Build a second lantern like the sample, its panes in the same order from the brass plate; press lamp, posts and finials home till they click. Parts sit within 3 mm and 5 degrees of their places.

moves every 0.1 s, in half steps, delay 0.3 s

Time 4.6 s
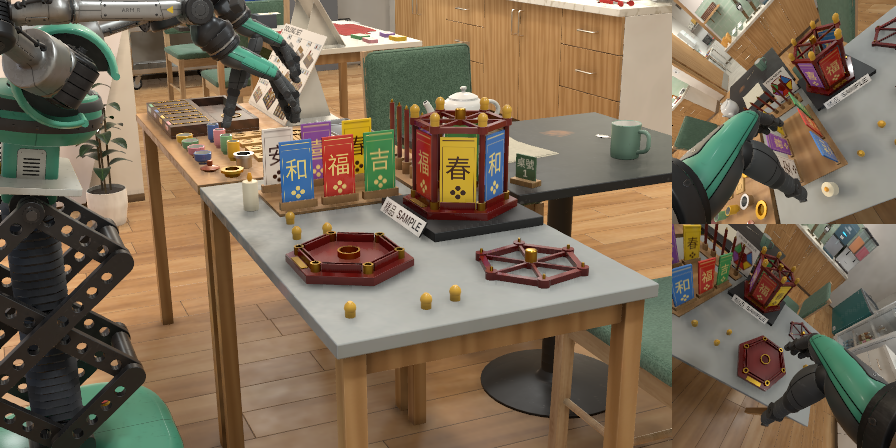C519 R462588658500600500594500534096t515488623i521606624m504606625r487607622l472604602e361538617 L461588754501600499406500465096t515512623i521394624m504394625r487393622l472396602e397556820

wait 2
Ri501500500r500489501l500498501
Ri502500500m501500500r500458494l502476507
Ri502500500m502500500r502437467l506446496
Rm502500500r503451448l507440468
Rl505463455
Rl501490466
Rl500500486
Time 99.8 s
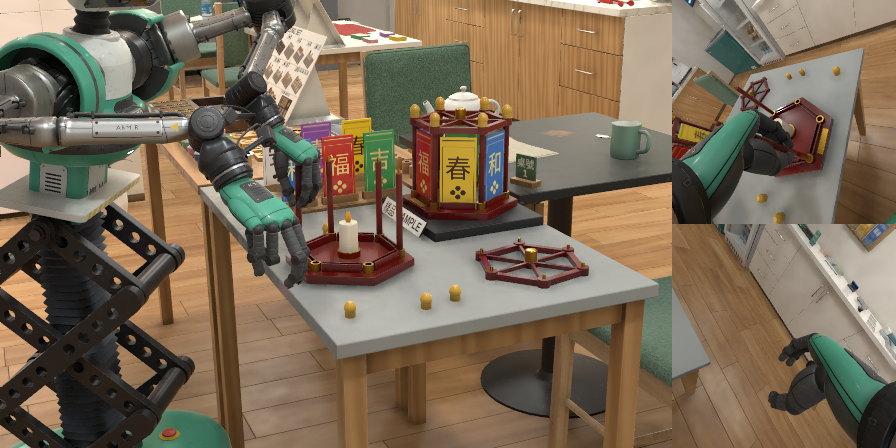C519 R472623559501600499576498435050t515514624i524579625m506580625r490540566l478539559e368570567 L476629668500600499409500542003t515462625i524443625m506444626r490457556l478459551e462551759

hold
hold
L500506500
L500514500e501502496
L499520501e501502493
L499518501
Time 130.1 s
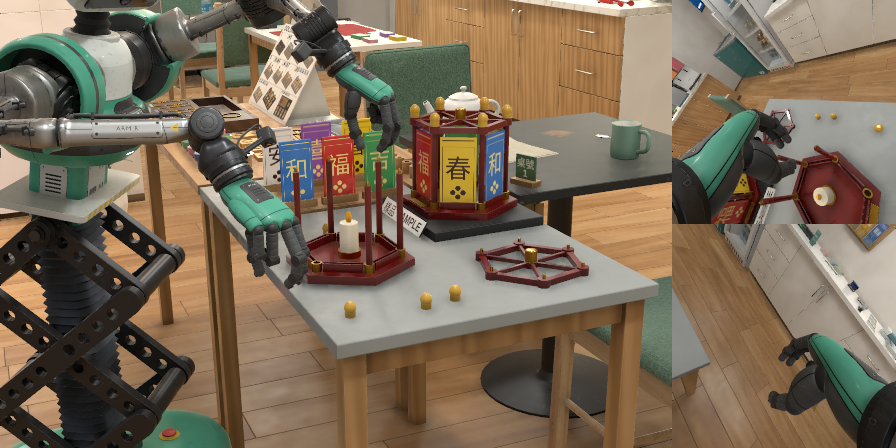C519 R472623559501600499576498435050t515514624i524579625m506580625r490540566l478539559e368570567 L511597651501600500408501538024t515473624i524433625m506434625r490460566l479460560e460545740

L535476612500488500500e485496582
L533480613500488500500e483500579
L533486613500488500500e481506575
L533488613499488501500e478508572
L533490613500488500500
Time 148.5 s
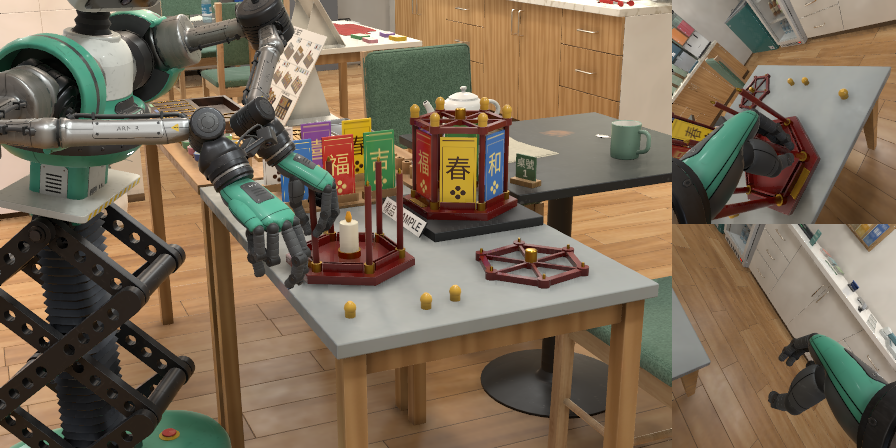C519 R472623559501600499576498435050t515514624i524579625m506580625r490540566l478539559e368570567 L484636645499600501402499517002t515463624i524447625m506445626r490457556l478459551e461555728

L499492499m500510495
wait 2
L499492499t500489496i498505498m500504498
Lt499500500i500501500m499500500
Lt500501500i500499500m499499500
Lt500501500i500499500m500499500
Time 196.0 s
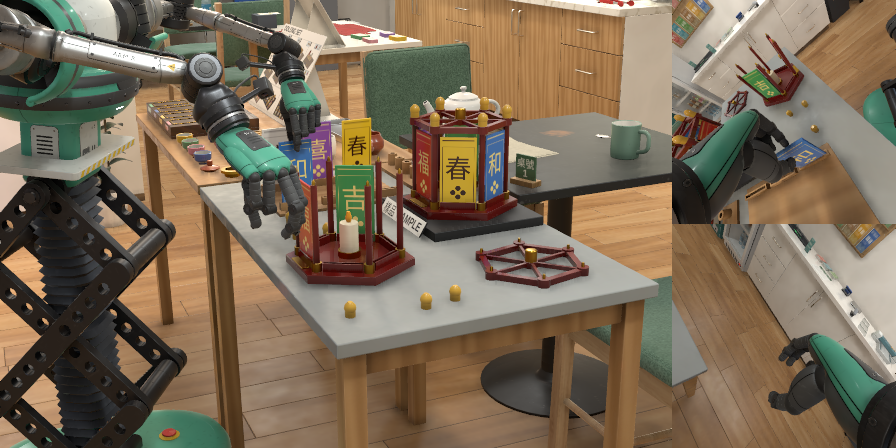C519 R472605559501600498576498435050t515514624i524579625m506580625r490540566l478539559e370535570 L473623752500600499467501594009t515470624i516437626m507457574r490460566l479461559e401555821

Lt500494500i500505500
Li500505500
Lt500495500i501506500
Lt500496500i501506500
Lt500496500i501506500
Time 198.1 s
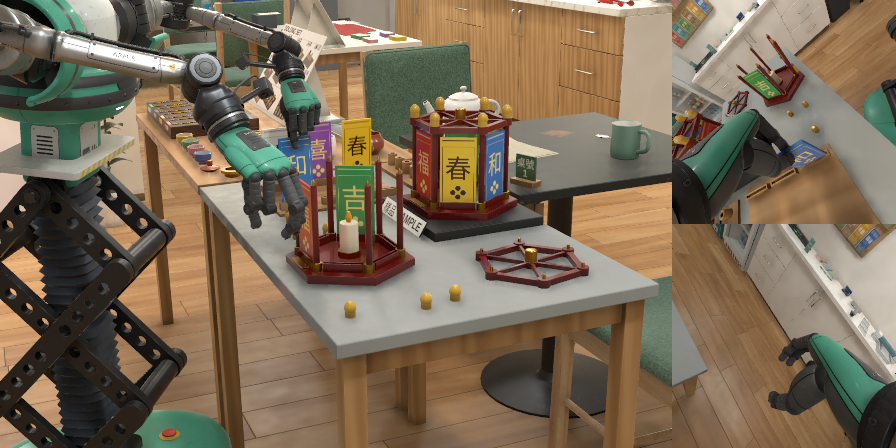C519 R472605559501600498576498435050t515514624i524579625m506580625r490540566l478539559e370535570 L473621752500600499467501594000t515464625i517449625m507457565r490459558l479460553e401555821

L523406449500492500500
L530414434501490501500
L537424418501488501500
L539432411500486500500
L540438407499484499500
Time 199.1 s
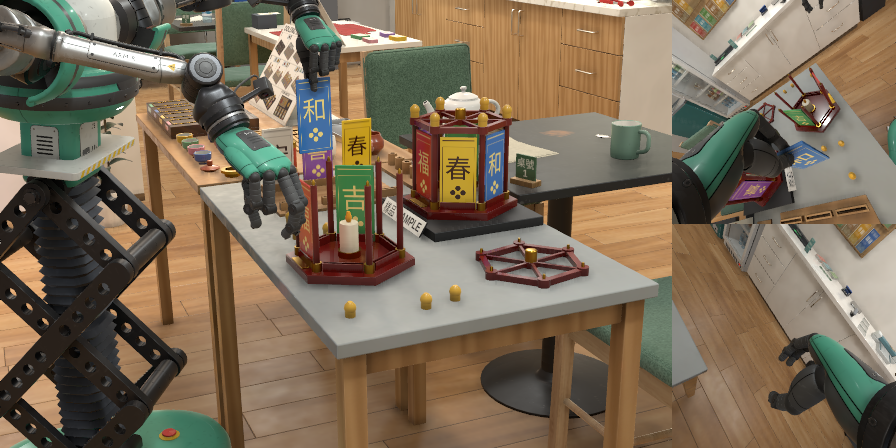C519 R472605559501600498576498435050t515514624i524579625m506580625r490540566l478539559e370535570 L486584722500600500453500588000t515464625i517449625m507456564r490458557l478458552e424545813

L546460398499484499500e564458414
L546464396499484499500e557458407
L546468396499484499500
L547472397500482497500t502490497i500502499r500499500
L549476396500482497500
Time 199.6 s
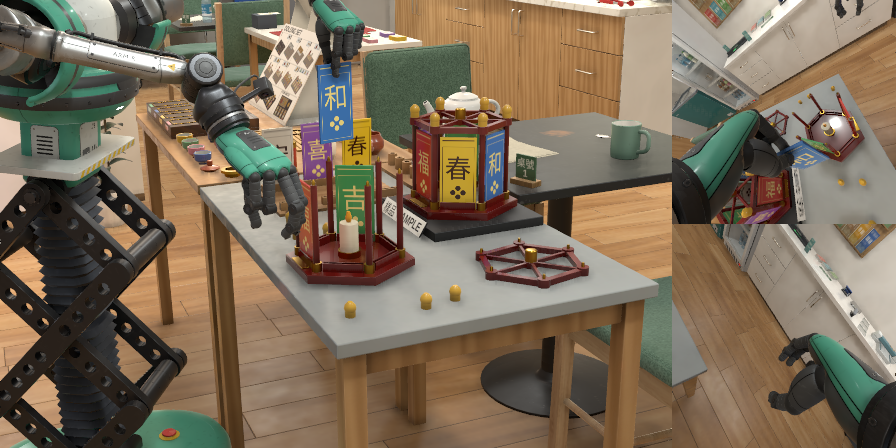C519 R472605559501600498576498435050t515514624i524579625m506580625r490540566l478539559e370535570 L497574696499600499441500581000t515464625i517449625m507456564r490458557l478458552e442532793

L547482394499482499500
L547488394499484499500e525486380
L547494397500484497500e516492377
L543506407500484497500e508502388
L533522425500486497500
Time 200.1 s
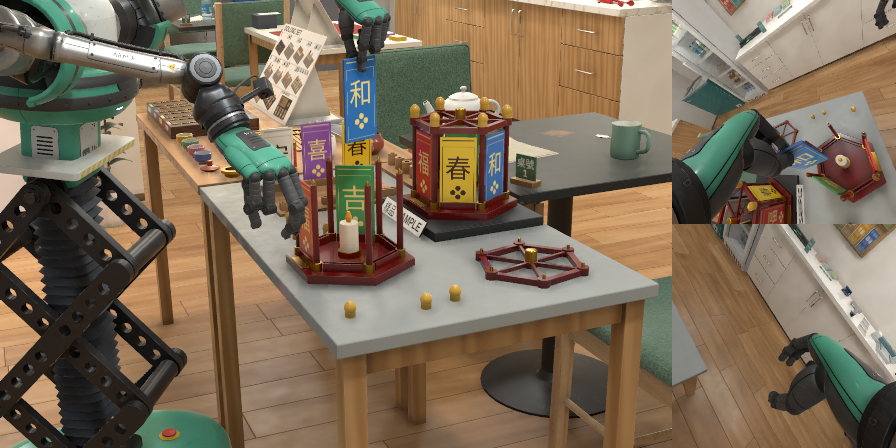C519 R472605559501600498576498435050t515514624i524579625m506580625r490540566l478539559e370535570 L508568670499600499430500571000t515464625i517449625m507456564r490457557l478458552e453526766

L524532451
L516532476497496497500
L509524494499498499500
L503512503
hold
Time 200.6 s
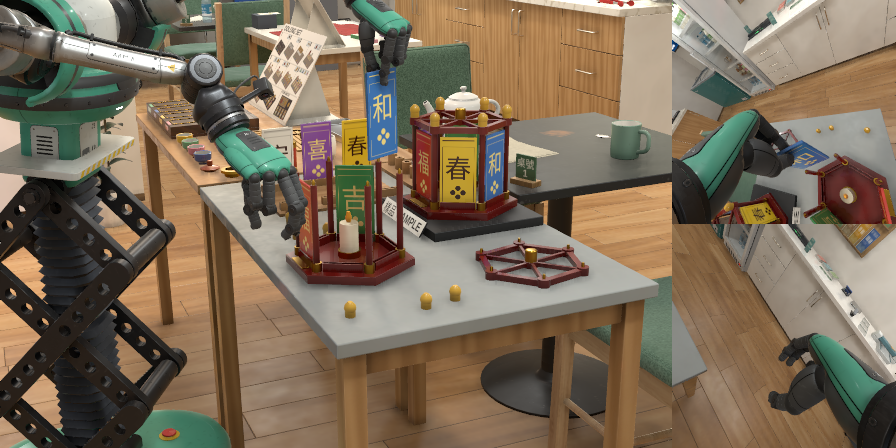C519 R472605559501600499576498435050t515514624i524579625m506580625r490540566l478539559e370535570 L516571650499600499423500564000t515464625i517449625m507456564r490457557l478458552e455527741

hold
L500498500499500499500
hold
hold
hold
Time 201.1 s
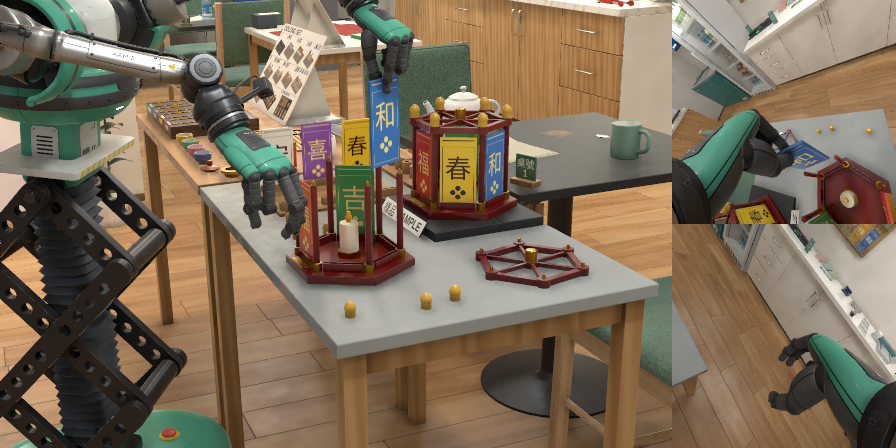C519 R472605559501600499576498435050t515514624i524579625m506580625r490540566l478539559e370535570 L516574650500600499423500563000t515464625i517449625m507456564r490457557l478458552e456529740

L499502501501496501500
L497506503501492501500
L497514500501488501500
L499518501501488501500
L499524501501492501500
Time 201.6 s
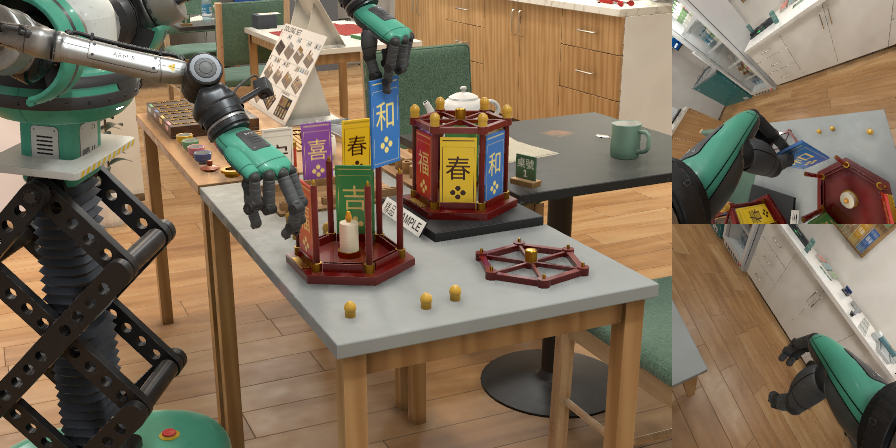C519 R472605559501600498576498435050t515514624i524579625m506580625r490540566l478539559e370535570 L516574650500600499422501562000t515464625i517449625m507456564r490457557l478458552e456529740

L499532501
L500546500500498500500
L500560500e506518500
L499580501e507522499
L497596500e507530499
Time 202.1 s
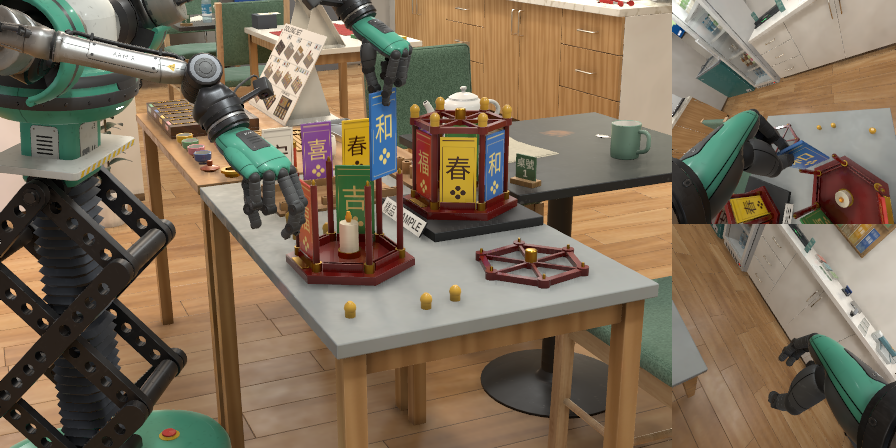C519 R472605559501600499576498435050t515514624i524579625m506580625r490540566l478539559e370535570 L516579650499600499418499557000t515464625i517449625m507456564r490457557l478458552e456529739

L497602500e510542496
L499598499e509544492
L500580500e506534492
L500560500e503524492
L500538500
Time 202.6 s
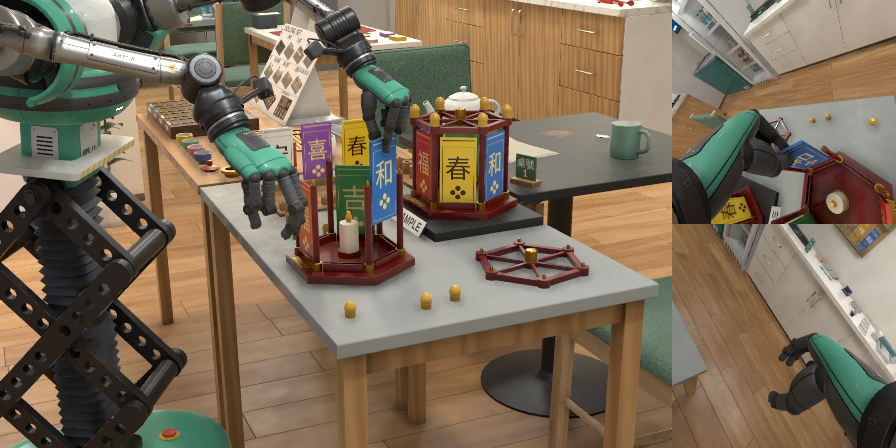C519 R472605559501600499576498435050t515514624i524579625m506580625r490540566l478539559e370535570 L516600650499600499417499556000t515464625i517449625m507456564r490457557l478458552e458537739

L500524500
L499514501
hold
hold
hold
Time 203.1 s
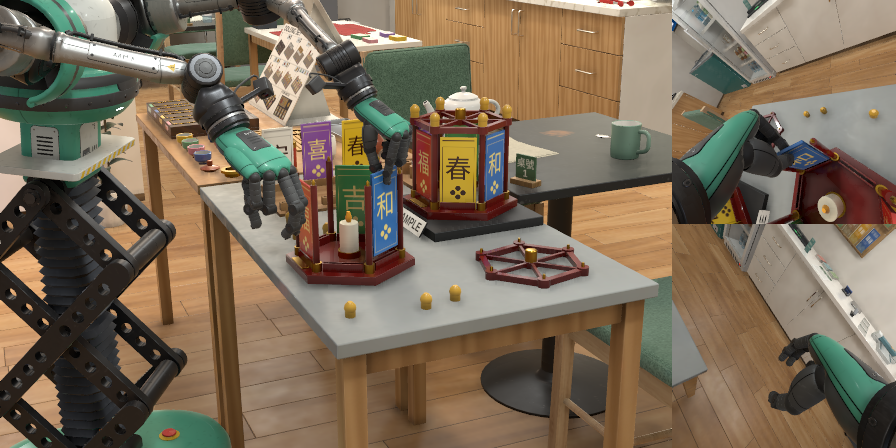C519 R472605559501600499576498435050t515514624i524579625m506580625r490540566l478539559e370536570 L516615650499600499417499556000t515464625i517449626m507456564r490457557l478458552e459543737

hold
L500500500t503490496i501503498
L499502499
L499504499
L499506499
L500508500
L500510500
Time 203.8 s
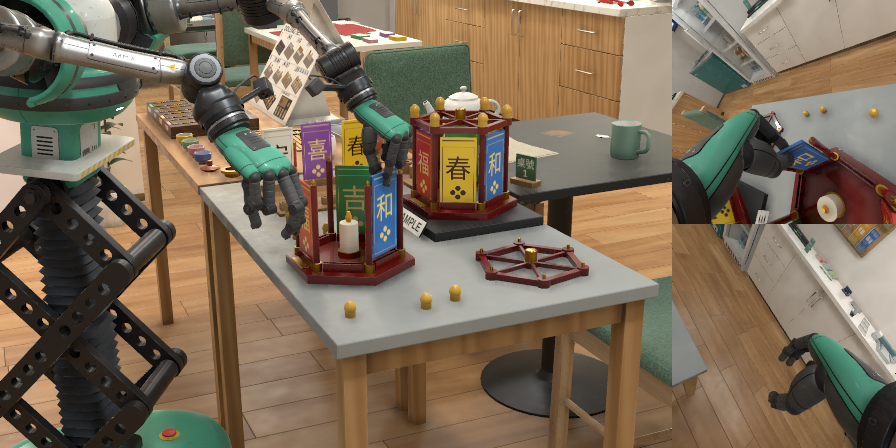C519 R472605559501600499576498435050t515514624i524579625m506580625r490540566l478539559e370536570 L516615650499600499417499556000t515464624i517449626m507456564r490457557l478458552e459543737

L499512501
L499512501
L499514501
L500514500
hold
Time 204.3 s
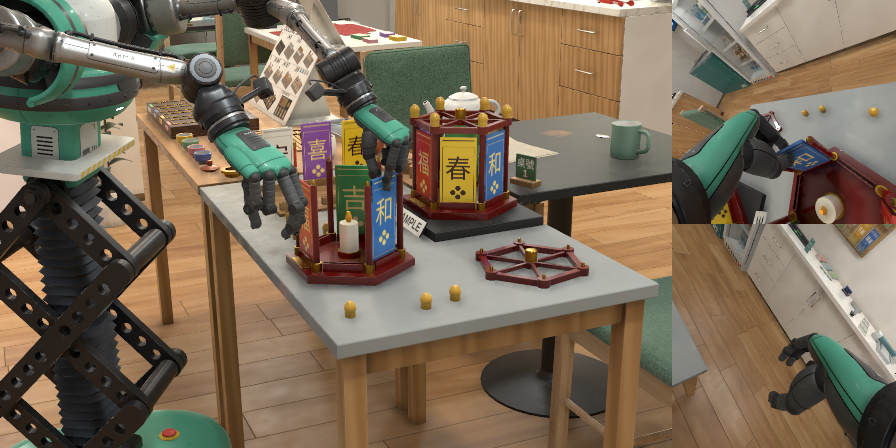C519 R472605559501600499576498435050t515514624i524579625m506580625r490540566l478539559e370536570 L516617650499600499417499556000t516464624i517449626m507456564r490457557l478458552e459544737

hold
hold
hold
L497508503500496500500
L496512504500494500500
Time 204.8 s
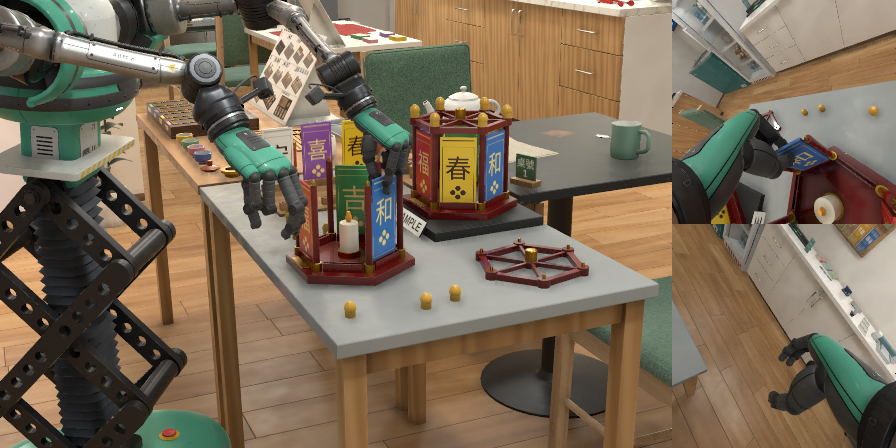C519 R472605559501600498576498435050t515514624i524579625m506580625r490540566l478539559e370536570 L516619650499600499417499556000t516463624i517449626m507456564r490457557l478458552e459545736

L496514504
L497514503501498501500
hold
Lt501493498i500502499
Lt500498500i500501500
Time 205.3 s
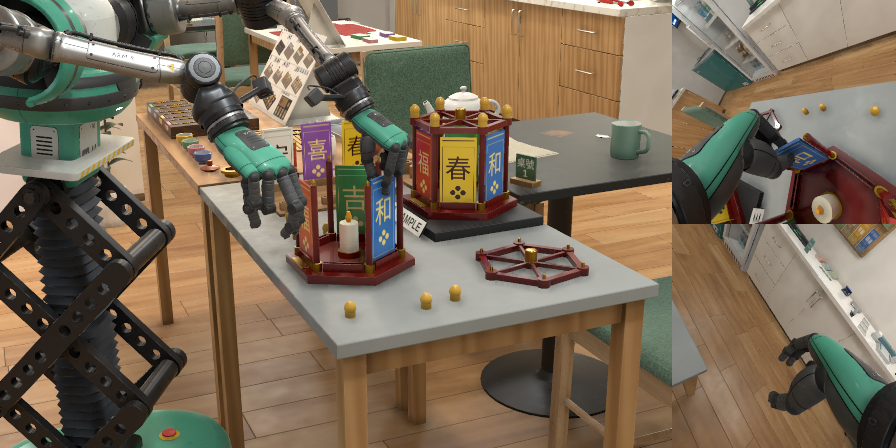C519 R472605559502600498576498435050t515514624i524579625m506580625r490540566l478539559e370536570 L515620650499600499416500554000t516463624i517448626m507456564r490457557l478458552e459545737

Lt500501500i500499500
Lt500501500i500498501
L500504500t500501500
Lt500501499i499496501
Lt500505500i499492501m500500502r500501501l500501501
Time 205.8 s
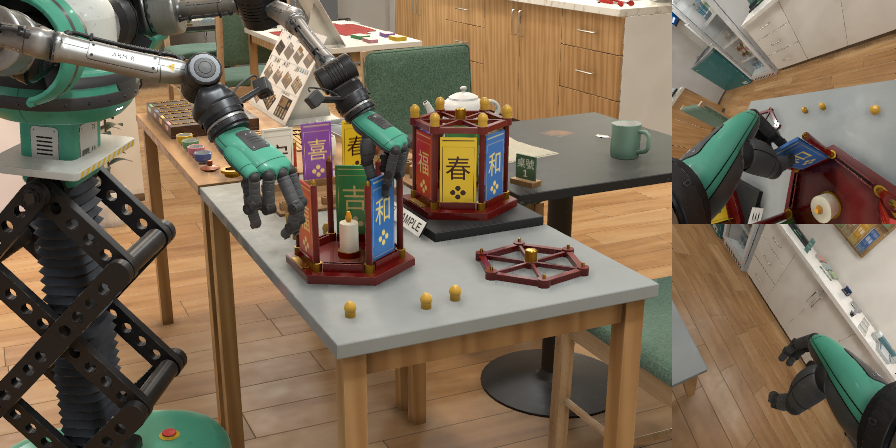C519 R472605559501600498576498435050t515514624i524579625m506580625r490540566l478539559e370536570 L515620650499600499416499554000t516465624i517448626m507456564r490457557l478458552e459546736

Lt499507500i498489500m500501505r500502503
Lt499504500i499492499m500501505r500503504l501503503
Lt499500500i499497498m500502508r500501506l501502504
Lt500497500m499500510r500500505l501501506
L497506503t500496500m499499510
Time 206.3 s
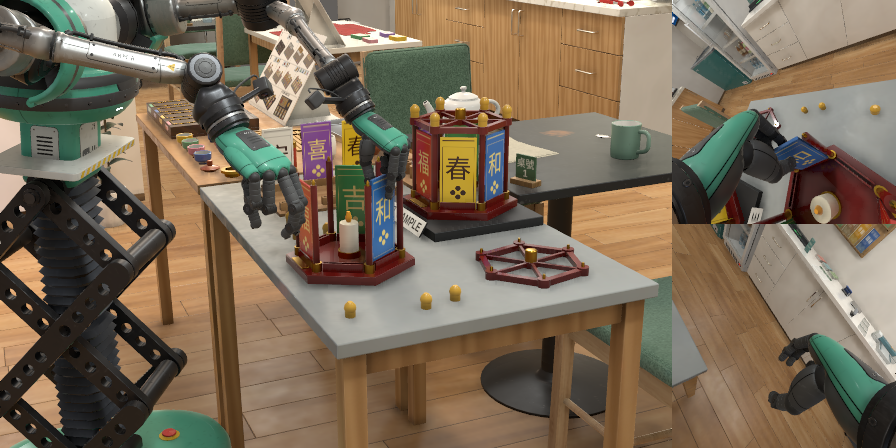C519 R472605559501600499576498435050t515514624i524579625m506580625r490540566l478539559e370536570 L515620650499600499416499554008t516471624i516441627m507456566r490459559l478459553e459546736

L493508504t500496500m499497509r500500502
Lm500498508r500500502l500500501
Lm500498507
hold
hold
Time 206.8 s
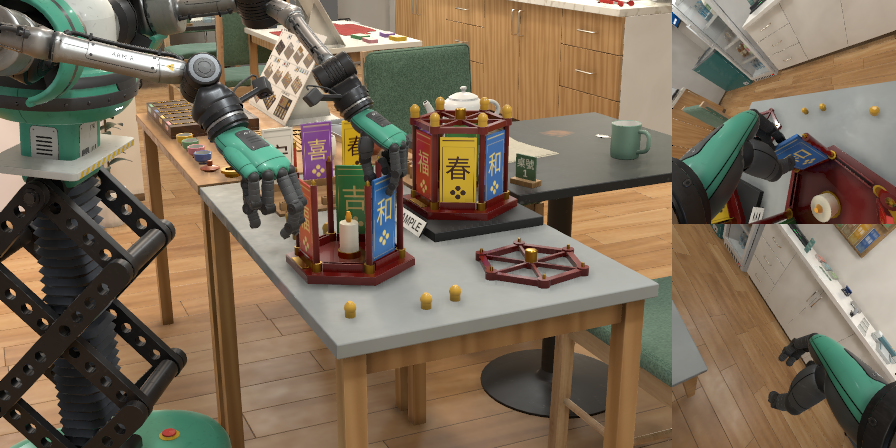C519 R472605559502600499576498435050t515514624i524579625m506580625r490540566l478539559e370536570 L515619650499600499416500554005t515468624i515439625m506457573r490460565l479461559e459545737

L499514504
L497514506m499499505
Lm499500505
Li500501500m500500504
Lm500500504
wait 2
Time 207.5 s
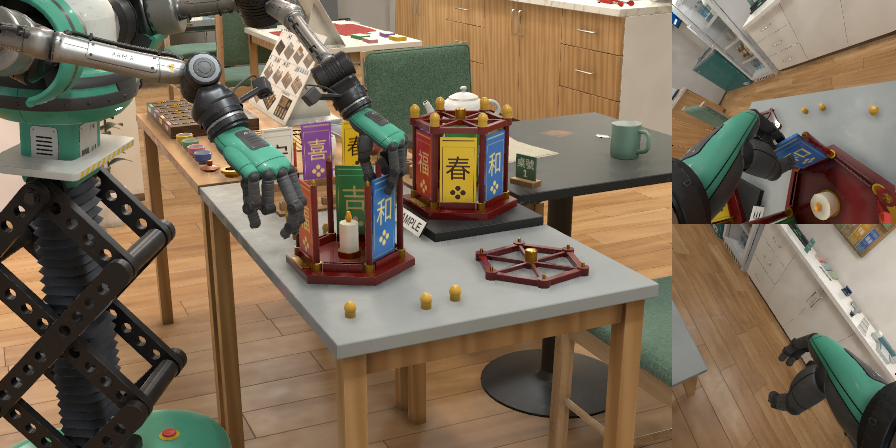C519 R472605559502600498576498435050t515514624i524579625m506580625r490540566l478539559e370536570 L514619650499600499416500554004t515467624i515439625m506456575r490460566l479461559e459544737

hold
Lm500500504
hold
L501514501m500499503
L503514500
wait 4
L497514503
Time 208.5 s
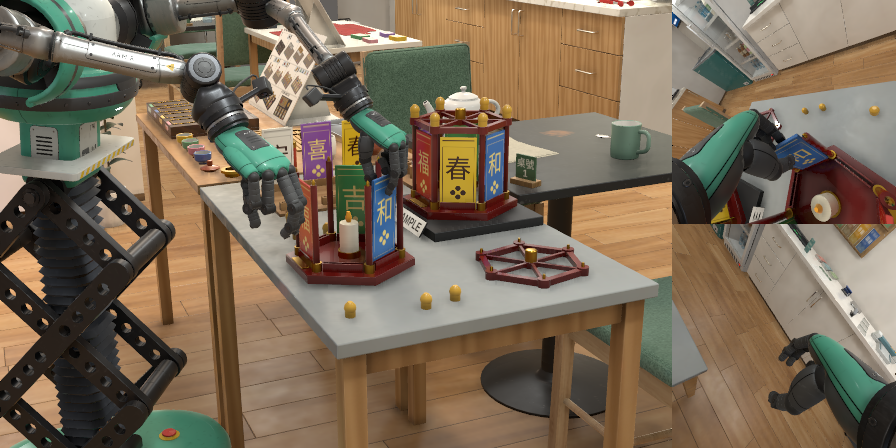C519 R472605559502600498576498435050t515514624i524579625m506580625r490540566l478539559e370536570 L515619650499600499416500554003t515467624i516440625m506457574r490460566l479461559e459545737

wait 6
Lm500500504
hold
L501514501
L503514500
hold
hold
hold
L501512501501504501500m499499504
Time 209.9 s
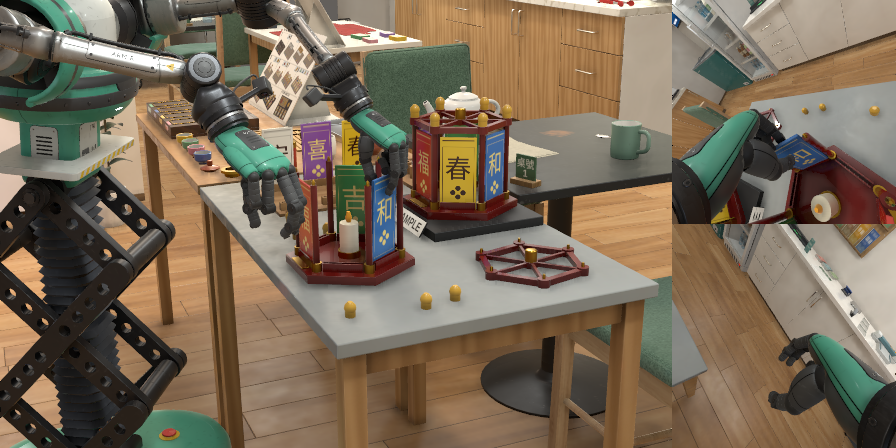C519 R472605559502600498576498435050t515514624i524579625m506580625r490540566l478539559e370536570 L515619650499600499416500554003t515467624i516440625m506457574r490460566l479461559e459545737

L503512500501506501500t500498500i500502500m499499502
L503512500500506503500t500496500i501504500m500500501
Lt500496500i501504500m500500501
L499512501t500496500i501505500
Lt500496500i500499500
Lt499496500
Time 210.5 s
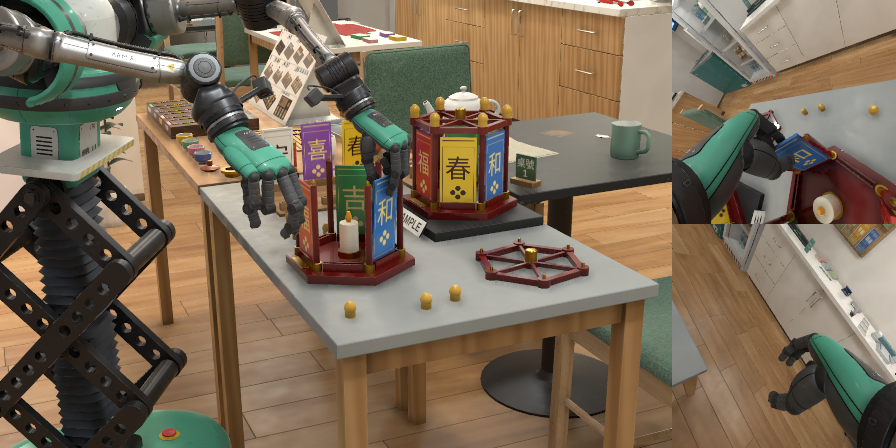C519 R472605559502600498576498435050t515514624i524579625m506580625r490540566l478539559e370536570 L516619650499600499417500556001t515465624i516442625m506457573r490460566l479461559e459546736

L499510501t499496500
L499508501t500497499i500506499m500499502r500500499
L499506501t501494497i501510497m500499499r500500497l500499498
L499504501t501494497m500500497l501500497
L500502500t501492497i502509497m500500497r500500497l501499497
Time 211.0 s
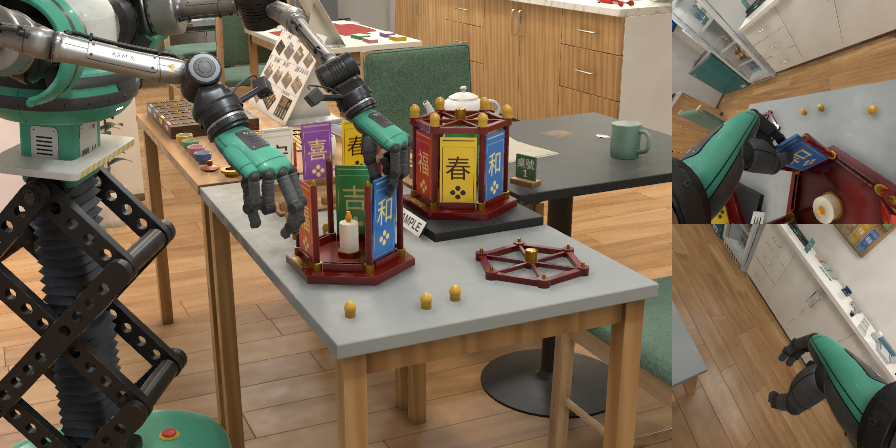C519 R472605559502600498576498435050t515514624i524579625m506580625r490540566l478539559e370536570 L516619650499600499418500557000t515460625i516442626m506457572r490460566l479461559e459546737

L500500500i501508498m500500497r500500497l501499498
Lm500500497r500500497l500500498
Lt500492498m500500497r500500497l500500498
hold
Lm500499497r500499497l500499498
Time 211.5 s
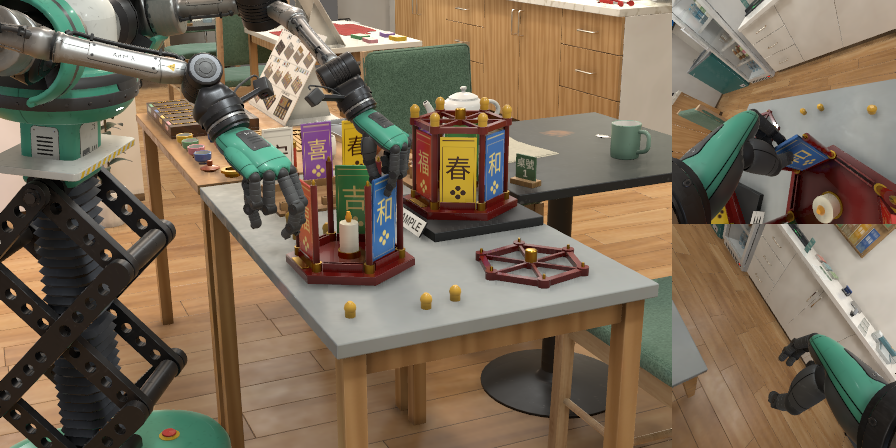C519 R472605559501600499576498435050t515514624i524579625m506580625r490540566l478539559e370536570 L515619650498600499418499557000t515460624i516445626m506456568r490460562l479460556e459546737

hold
hold
L497504503500496500500r499499499l500499499
L496506504500492500500
L496508504
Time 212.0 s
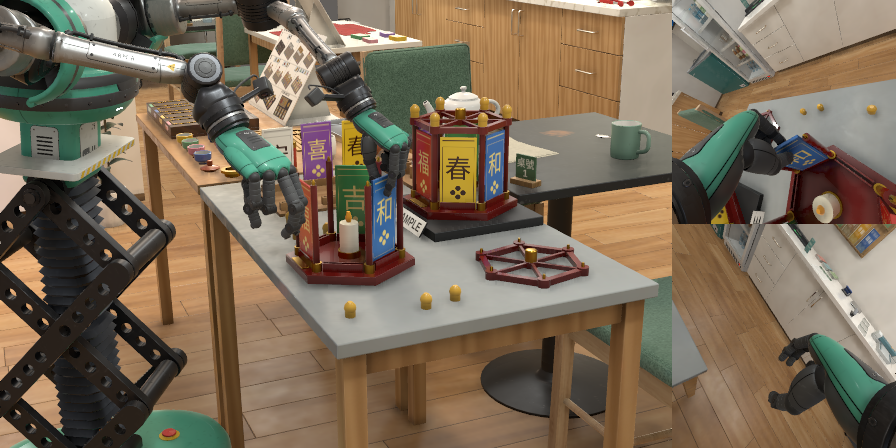C519 R472605559501600499576498435050t515514624i524579625m506580625r490540566l478539559e370536570 L515619650498600499418499557000t515461624i516445626m506455564r490459558l479459553e459546737

hold
hold
L501508501t501494498i501506498
Lt500498499i500502499
Lt500501500i500499500
Lt500501500
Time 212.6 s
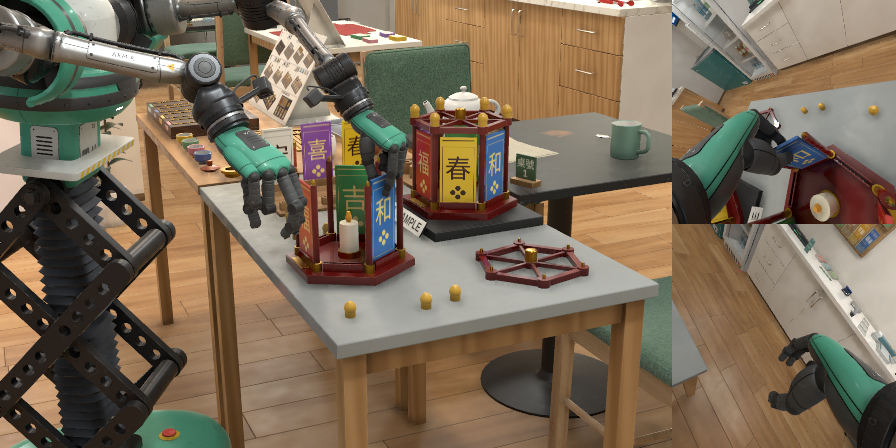C519 R472605559501600498576498435050t515514624i524579625m506580625r490540566l478539559e370536570 L515620650498600499416499554000t514461624i516445626m506455564r490458557l478458552e459545737

Lt500502500i500498500
Lt500502500i499497500
Lt500504500i499495500m500500502r500500501l500501501
Lm500500503r500500503l500502504
Lt501502500i500498500m500501509r500501503l500501503
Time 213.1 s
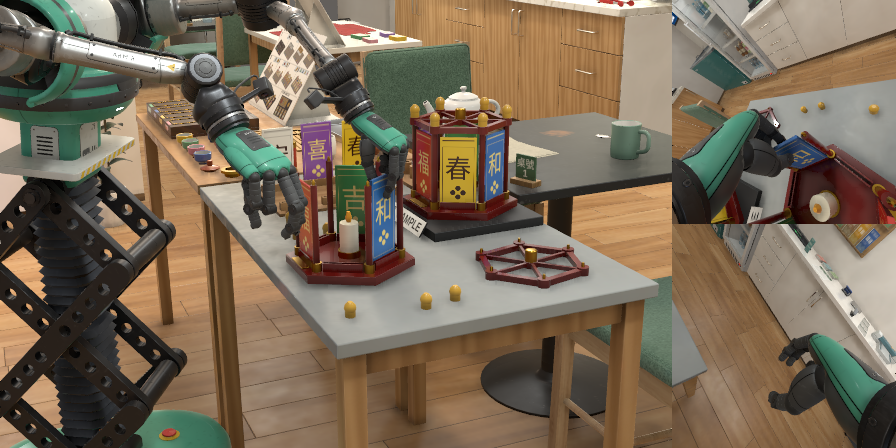C519 R472605559501600498576498435050t515514624i524579625m506580625r490540566l478539559e370536570 L515620650498600499416499554000t514463624i516444626m506455563r490458557l478458552e459546737

Lt501501500m500501507r501503504l501501505
Lm500502510r501502504l501501504
L499506501m500501510
L499508501m500500510r500500502
Lm499498508r500500502l500500501
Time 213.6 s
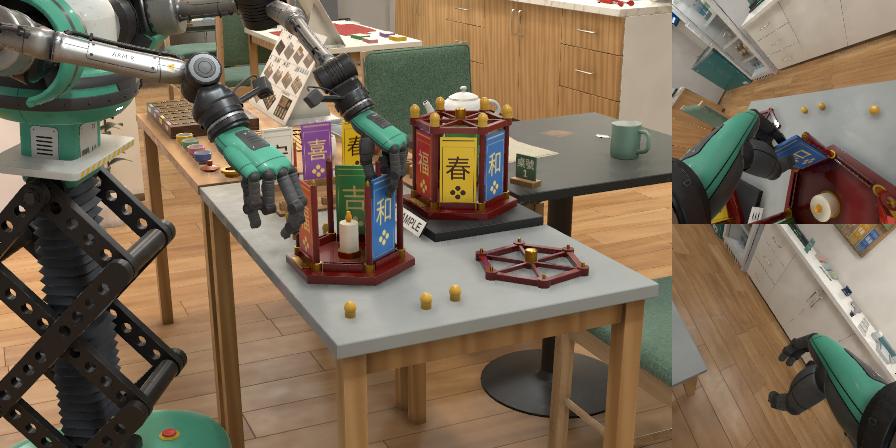C519 R472605559502600499576498435050t515514624i524579625m506580625r490540566l478539559e370536570 L515620650499600499416499554004t515467624i516439626m506457569r490461562l478460557e459546737

Lm499497507
Lr500499501
Lm500497506r499499501
hold
Lm500498505
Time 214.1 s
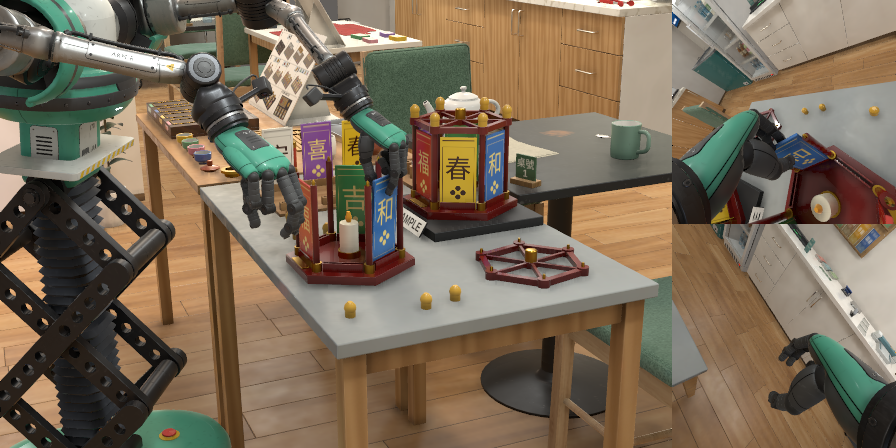C519 R472605559502600498576498435050t515514624i524579625m506580625r490540566l478539559e370536570 L515619650499600499416500554004t515467624i516439626m506457575r491461565l478461559e459545737

Li500502499
L499514504m499499504
L497514506
hold
Li500503500m500499504
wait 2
Li500503499m500499503
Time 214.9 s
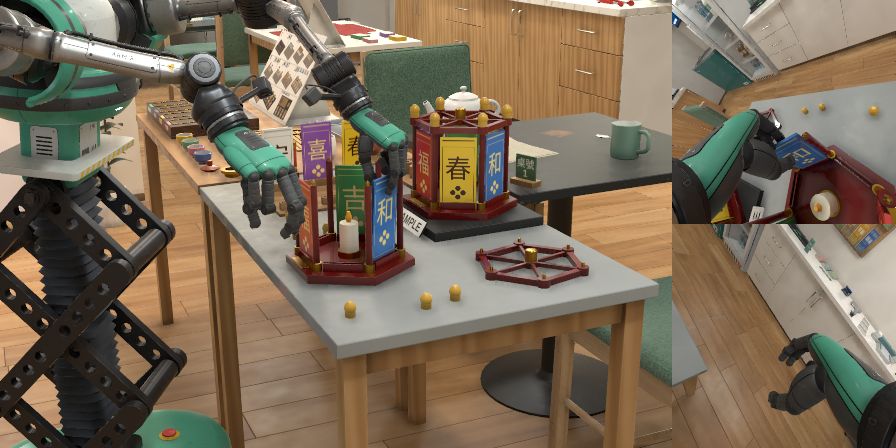C519 R472605559502600498576498435050t515514624i524579625m506580625r490540566l478539559e370536570 L515619650499600499416500554004t515467624i515439626m506456575r490460566l478461560e459545737

hold
hold
Lm500500504
hold
L501514501
Li500502499
L501514501
hold
Lm500499504
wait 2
L501512501501504501500
L501512501501506501500t500497500i500499500m500499503
Lt500495500m500499501
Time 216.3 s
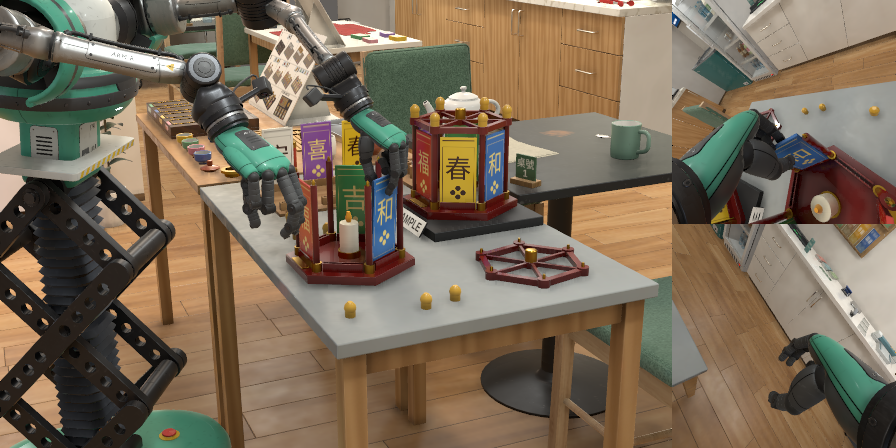C519 R472605559502600498576498435050t515514624i524579625m506580625r490540566l478539559e370536570 L515619650499600499416500554003t515467624i516440625m506457574r490460566l478461560e459545737

L500512503500502503500t500495500
Lt500495500i500499500
Lt500495500
hold
Lt500496498i500505499m499500501r500500499l501500499
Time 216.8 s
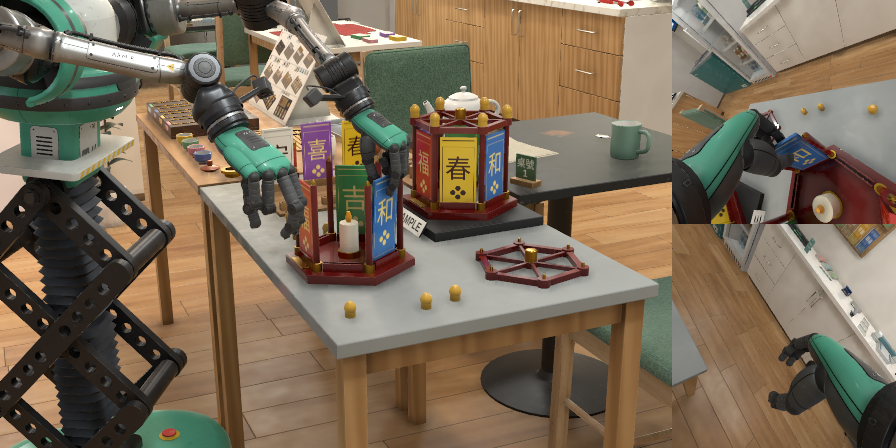C519 R472605559502600498576498435050t515514624i524579625m506580625r490540566l478539559e370536570 L515619650499600499417500556000t515462625i516439625m507456572r490460566l478461560e459546737

Lt501494497i501508498m500500498r500500497l501500497
Lm500500497
L500510500t501493498m500500497r500500497l501500497
L500508500m500500497r500500497
L500506500t500493498m500500497l501500498
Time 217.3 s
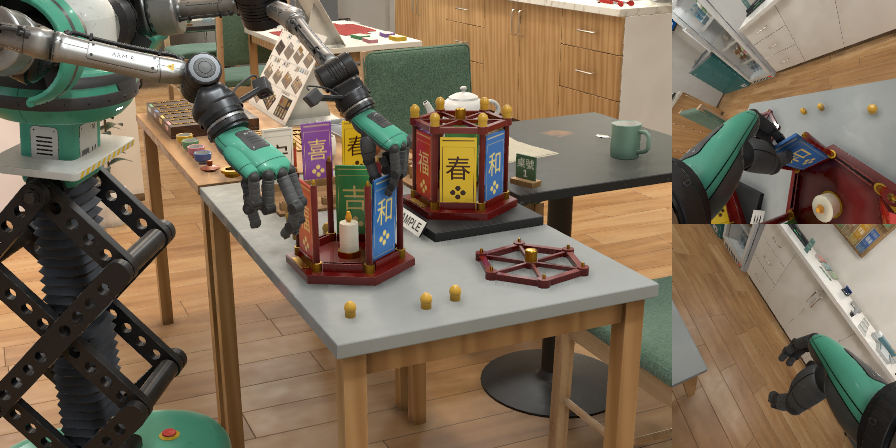C519 R472605559502600498576498435050t515514624i524579625m506580625r490540566l478539559e370536570 L515619650499600499417499556000t515458624i516442624m506456570r490460564l479461558e459546737

L499504501m500500497r500500497l500500498
L499500501m500500497l500500498
L500498500
L500498500r500499498l500499498
hold
hold
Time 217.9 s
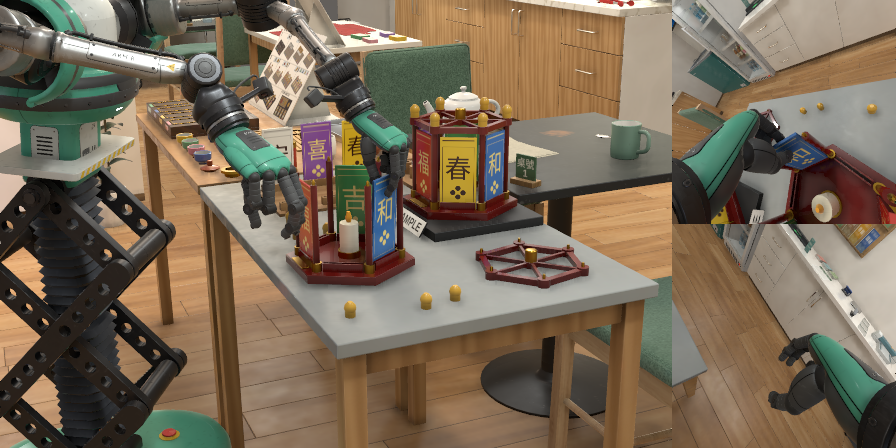C519 R472605559501600499576498435050t515514624i524579625m506580625r490540566l478539559e370536570 L515620650498600499417499556000t515458624i516442624m507455565r490460559l479461554e459546737

Lt501494498r500498499l500499499
hold
hold
L497502503500496500500
L496504504500494500500
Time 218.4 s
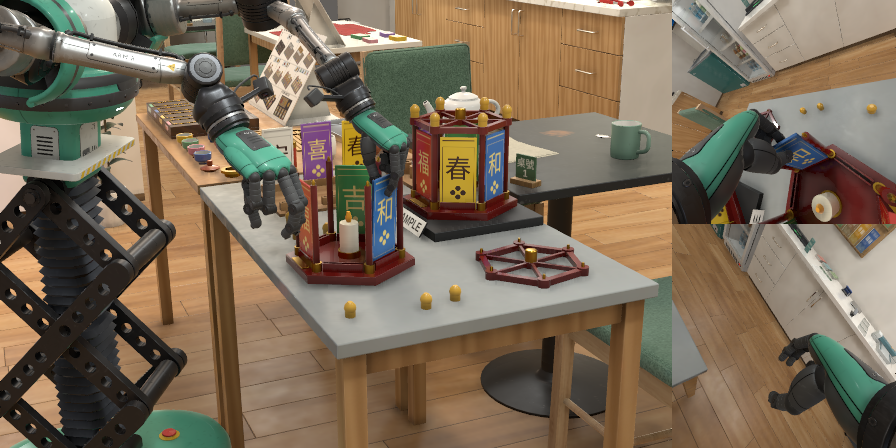C519 R472605559501600499576498435050t515514624i524579625m506580625r490540566l478539559e370536570 L515620650498600499417499556000t515458624i516442625m507455564r490459557l478459552e459546737

L496506504500494500500
L499506501
hold
L500506500t501496498i501504499
Lt500499500i500501500
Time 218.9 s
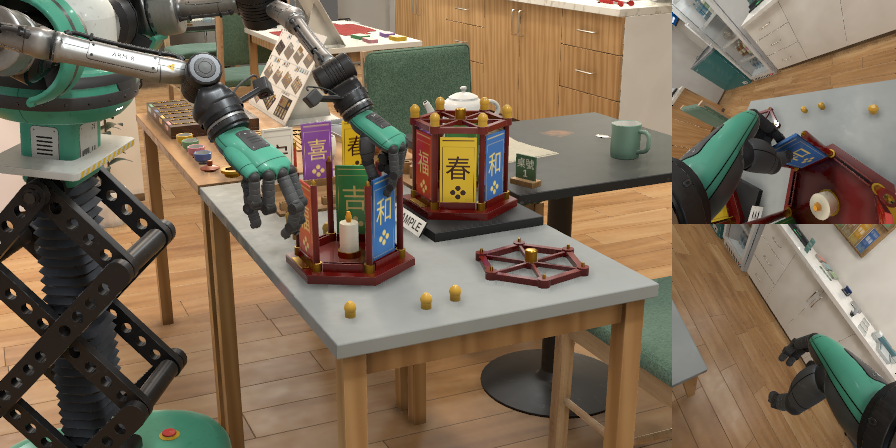C519 R472605559501600499576498435050t515514624i524579625m506580625r490540566l478539559e370536570 L515620651498600499415499553000t515458624i516442625m507455564r490458557l478459551e459546737

Lt500501500i500499500
Lt500501500
Lt500502500i500498500
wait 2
L501504499i499501500m500500501
L503504497i500503500
L503504497
hold
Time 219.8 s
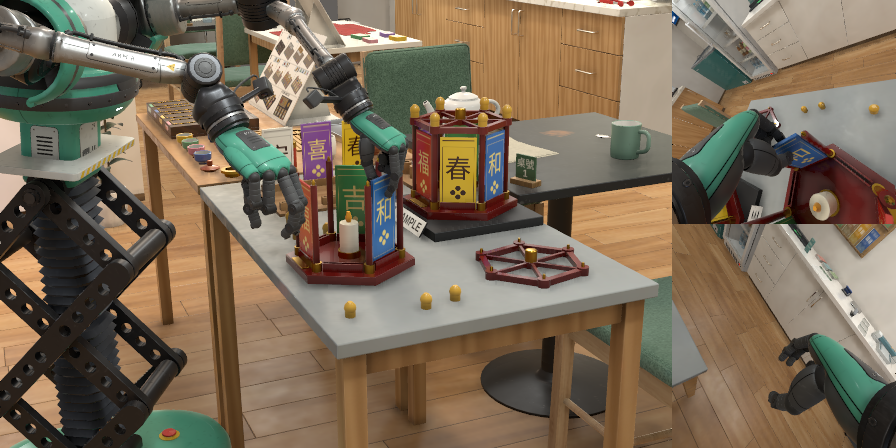C519 R472605559501600498576498435050t515514624i524579625m506580625r490540566l478539559e370536570 L515620651498600499415499553000t515460624i516439625m507455563r490458557l478459551e459546737

hold
Lm500500502
hold
Li500502500
hold
Li500502499
L499504501
L497504503
hold
L497502503
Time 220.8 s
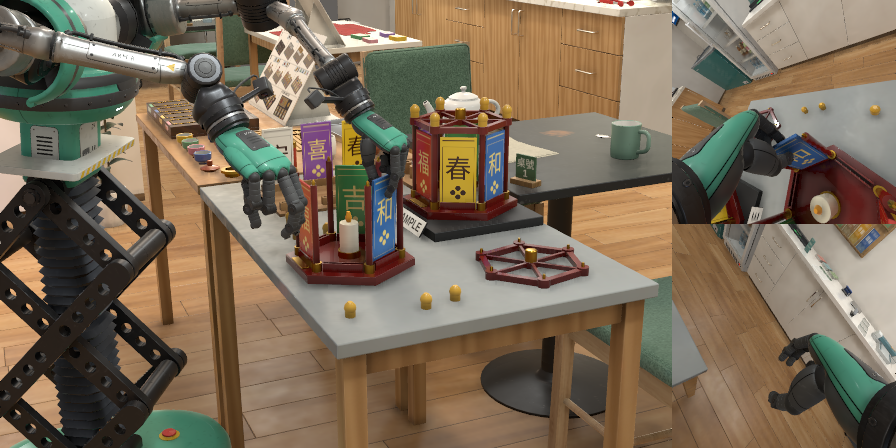C519 R472605559501600499576498435050t515514624i524579625m506580625r490540566l478539559e370536570 L515620650499600499415499553000t515461624i516442625m507456564r490458557l478459551e459546737

hold
hold
hold
Lt501499499
hold
